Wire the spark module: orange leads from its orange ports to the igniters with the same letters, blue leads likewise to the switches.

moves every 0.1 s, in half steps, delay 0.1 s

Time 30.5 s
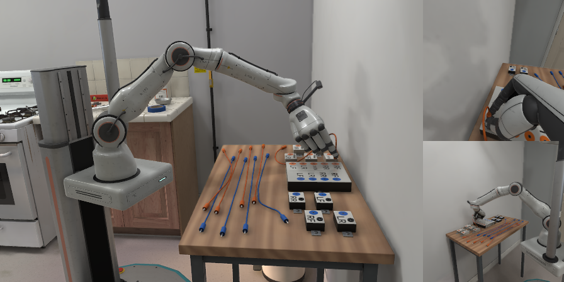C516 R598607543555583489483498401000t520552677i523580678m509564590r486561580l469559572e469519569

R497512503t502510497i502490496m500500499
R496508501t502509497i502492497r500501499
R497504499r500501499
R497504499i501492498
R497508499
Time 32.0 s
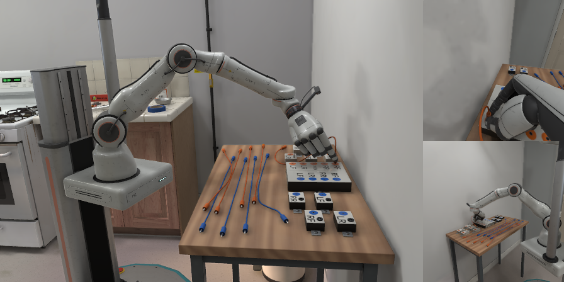C516 R598611543555582487483495402000t521553676i523579678m509564589r486561580l469559572e470521570

R497518499
R497520499
R497522497
R495524498
R495526498
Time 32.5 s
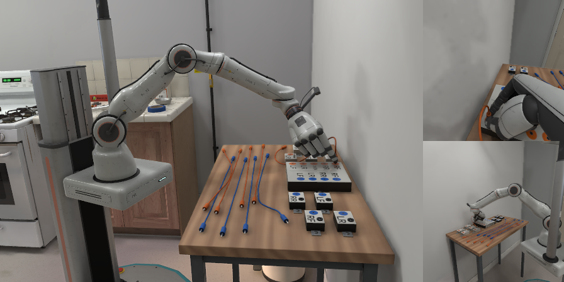C516 R598611543556582487483495402000t522553676i523579678m509564589r486561580l469559572e470521570

R497528497
R497524497
R495522498
R497514497
R497506499
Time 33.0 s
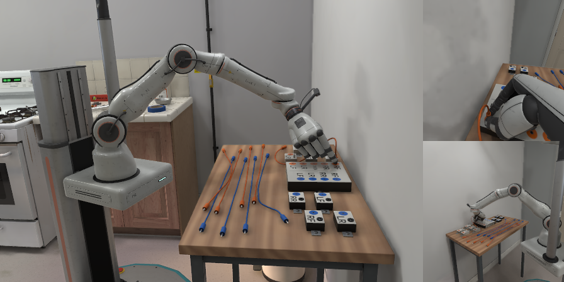C516 R598612543556582487483495402000t522553676i523579678m509564589r486561580l469559572e470521570

R497504499
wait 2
Rt502516495i503484495
R495502498t500501500i500499500
Rt500499500i500501500
R496500500t500499500i500502500
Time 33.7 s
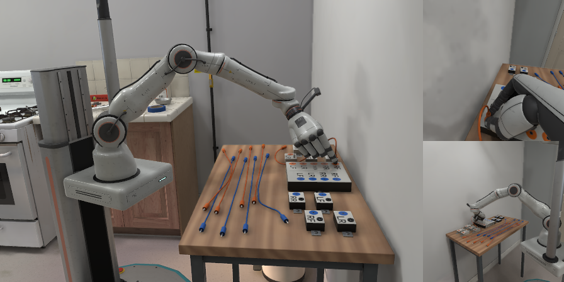C516 R598612543555582487483495402000t522551677i523580678m509564589r486561580l469559572e470521570

R486490501t500499499i500502499
R471478503t500498499i500502499
R459462506504504499500t500496500i499505500m500498504r500497504l501498504
R451456507509510501500m500496506r500496505l500498504
R453454506517516504500m500499510r500498509l501498508
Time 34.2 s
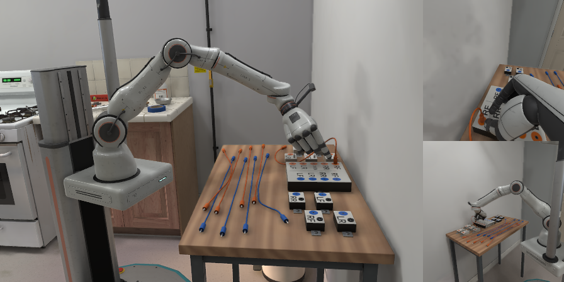C516 R590605544555583487480498402004t522548676i522585678m509561593r486558583l469557575e464514569

R457456504524522506500m500500506r500499505l501498506
R460456507526524507500i500501500m500500504r500500504l501500505
R459456510527524509500m499500503r500500503l500500502
R458462514527526509500m499500503r500500503l500500503
R460472518527526509500m500500503r500500503
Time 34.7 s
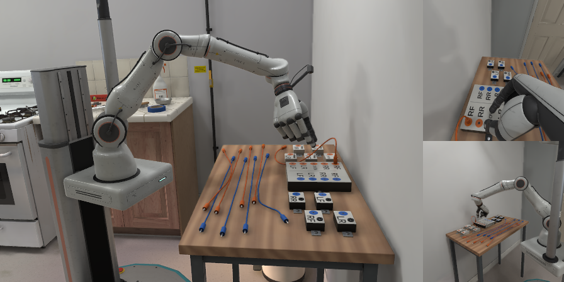C516 R578595548549587496458519411006t522547676i522587678m509561601r486558591l469556582e458508567

R461482522526526507500m500500503r500500503
R462490524526524507500m500500503l501500501
R462498528527524509500m500501503
R463498532529526508500
R466498533529526508500
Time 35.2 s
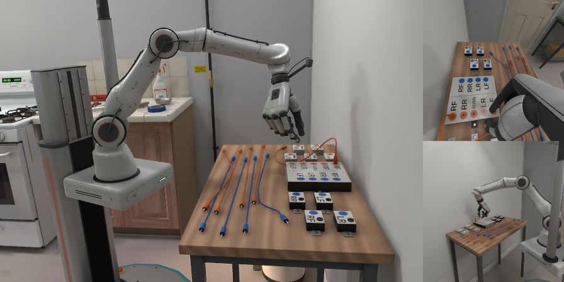C516 R568593556544590506437536431006t522547676i522587678m509562605r486558593l470556584e456507565

R467498535527524509500
R471498540527524509500
R471498542527524509500
R474500543527524509500
R475500545529524508500
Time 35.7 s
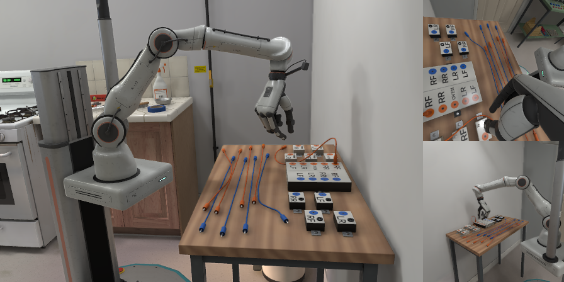C516 R561593568541590518421544458006t522547676i522587678m509562605r486558593l470556584e456507564

R478498548529524508500
R480498547527524509500
R483500548527524509500
R487500548529524508500
R490498549529524508500
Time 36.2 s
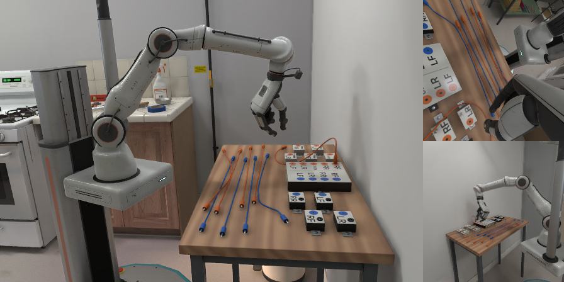C516 R556593582540586531411545489006t522547676i522587678m509562605r486558593l470556584e456507563

R491500549529522508500
R493500548529522508500
R498500548529522508500
R501500547531522507500
R503502546531522507500
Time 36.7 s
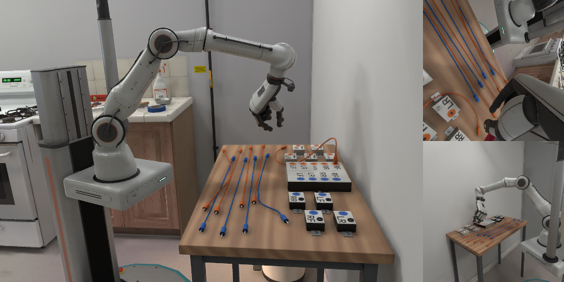C516 R556593596542580543409537520006t522547676i522587678m509562605r486558593l470556584e458507561

R506502543529522508500
R508504542529522508500
R514514540531522507500
R516526539531522507500
R519538536531522507500
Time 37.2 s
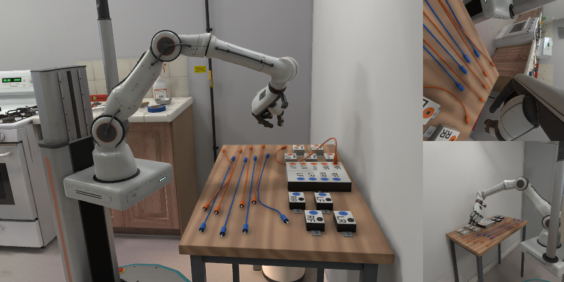C516 R560596608546571554414520547006t522547676i522587678m509562605r486558593l470556584e461510560

R519540531532522504500
R521544526532522504500
R524544523530520505500
R523548519525518503500
R516550513518514502500
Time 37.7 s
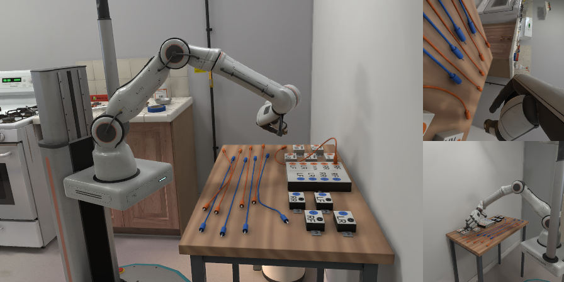C516 R567607616553559561424500565006t522547676i522587678m509562605r486558593l470556584e468517558

R507546506511508500500
R502536499
R499522498
hold
hold
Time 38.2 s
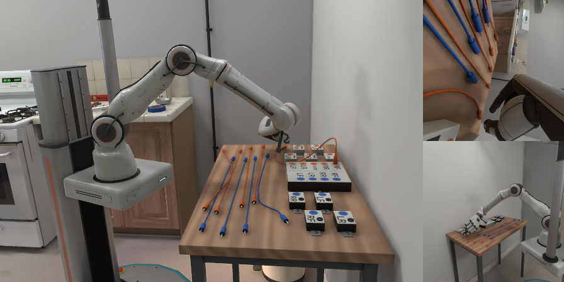C516 R568616617555556562427497568006t522547676i522587678m509562605r486558593l470556584e472521558

hold
R497512499
R497524499501502502500
R497528499
R497524499
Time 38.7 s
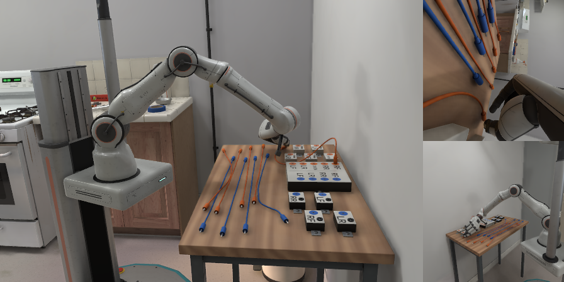C516 R568620617555556562427496568006t522547676i522587678m509562605r486558593l470556584e473523558

R497520499
R499512498
R499504498
Rt502499501
Rt502498501
hold
Rt502501500i500497500
Rt502504500i500495500
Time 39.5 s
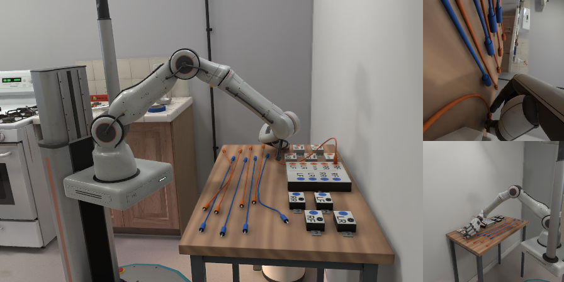C516 R568623617555556562427496568005t520548676i522587678m509562605r486558593l470556584e474525558

hold
R498502501500500500500t502505500i501494500
Rt502505500i501493500
Rt501505500i501493499
Rt501501500i501496499
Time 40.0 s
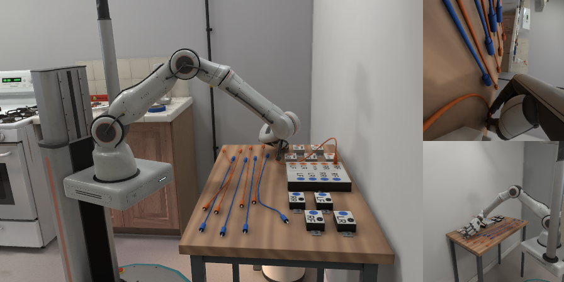C516 R568623617555556562427496568000t520552677i522583679m509562605r486558593l470556584e474525558

Rt502508497i502489496m500500498r500500498l500500499
Rt503515494i503482493m500499495r500500496l500500496
Rt503520493i504478492r500500496l501500496
Rm500500495r500500496l501501496
Rm500500495r500500496l501501496
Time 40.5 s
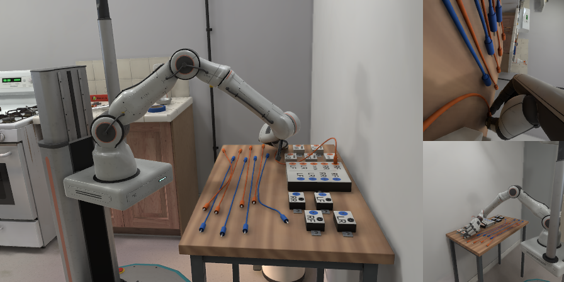C516 R568623618555556562427496568000t520554676i523581679m509561601r486557590l470556581e474525558

Rt503518494r500501496
Rm500500496r500501496l500501497
Rm500500496r500501496l500501497
hold
Rm500500496r499501496l500501497
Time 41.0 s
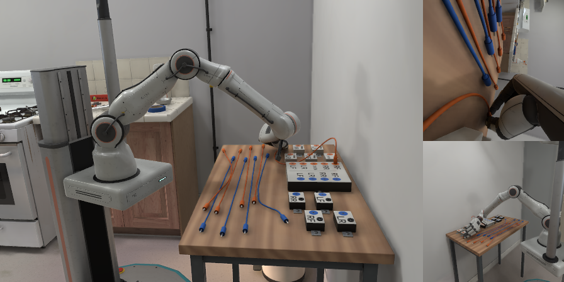C516 R568623617555556562427496568000t520554676i523581679m509562594r486558583l470558575e474525558

R497500497
R497486497496498500500t502516495i503481493m500501497r499502498l500501498
R499470498492494497500t503515495m500502498r500502498
R500456500486486493500i503483494m500502498
R499454498477480492500t502510497i502488496r500502499
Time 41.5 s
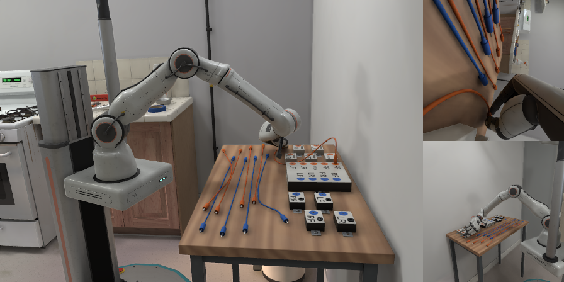C516 R568619617554557562425500566000t521553676i523580678m510563590r486560580l469559573e473522558

R501454497473476491500t501508498i501490497
R503456497473476491500t501510497i501488496
R502458495473476491500t501512496i502487495
R502458495473476491500t502513496i503486495
R504458494475476491500t502515495i503484495
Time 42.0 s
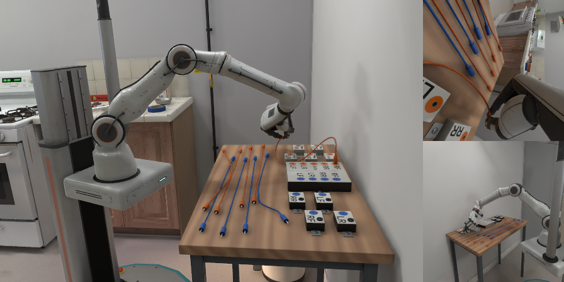C516 R569608616546567558413520545000t521553676i523580678m510564589r486561579l469559572e471521563

R504460494475476491500
R504460494473474491500
R503460492473476491500
R506462489473476491500
R507466484473476491500
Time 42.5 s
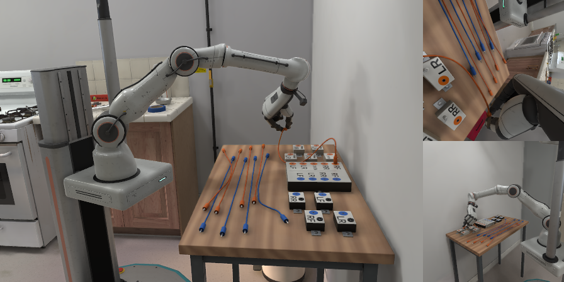C516 R570598613540577550408536517000t521553676i523580679m510564589r486562579l469559572e473524568

R508470482473476491500
R509472479473476491500
R511478474473476491500
R513482473472476490500
R512486471472476490500
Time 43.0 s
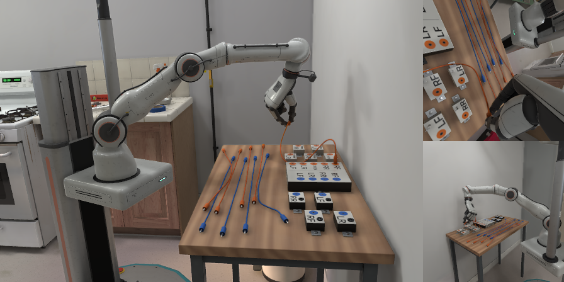C516 R573591606536585539411544486000t521553676i523580679m510564589r486562579l469559572e477531573

R510490470473476491500
R512494470473476491500
R512498470472476490500
R512498470472476490500
R512498470472476490500
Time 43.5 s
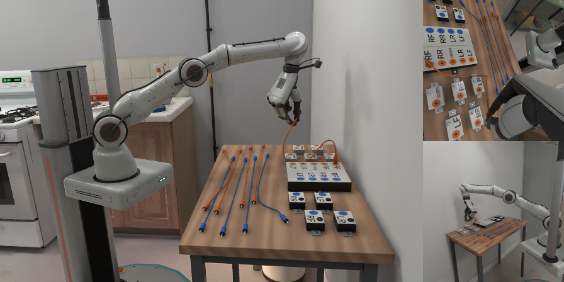C516 R578590597536590526423544455000t521553676i523580679m510564589r486562579l469559572e477533577

R511502468472476490500
R510504470472476490500
R510504470472476490500
R512506470473476491500
R510510470473476491500
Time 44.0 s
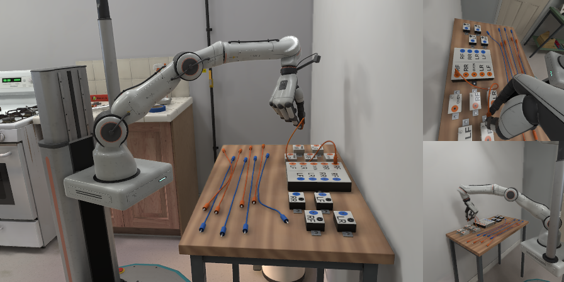C516 R582591588540591512440536428000t521553676i523580679m510564589r486562579l469559572e472526579

R507516474474478489500
R506522478474476489500
R505528481472476490500
R501532487472476490500
R498534490472476490500
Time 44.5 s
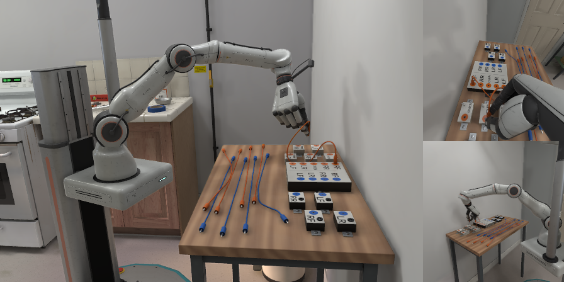C516 R585597581546589500462520410000t521553676i523580679m510564589r486562579l469559572e466519581

R499534492474476489500
R498538494477478490500
R497538497480482493500
R496534500487488494500
R496522500494494496500
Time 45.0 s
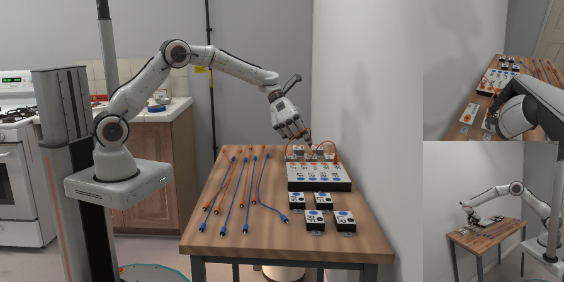C516 R586607579554584491482501402000t521553676i523580679m510564589r486562579l469559572e463517583

R496506500497500499500t502513496i502485495
Rt502511497i502487496
Rt501507498i501491497
hold
R497504499501500504500t501509498i501490497
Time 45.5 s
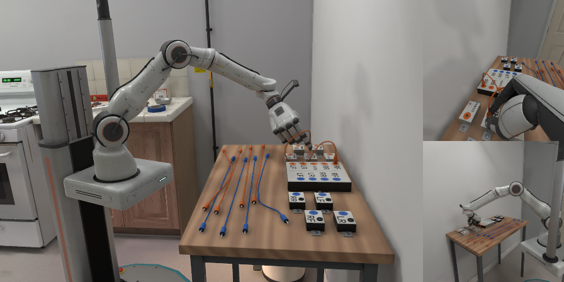C516 R586609579555583490483500401000t521552676i523580679m510564589r486562579l469559572e463517583

R497508499504500505500
R497510499503500503500
R497508499i501489496
R497506499t501510497
R497506499
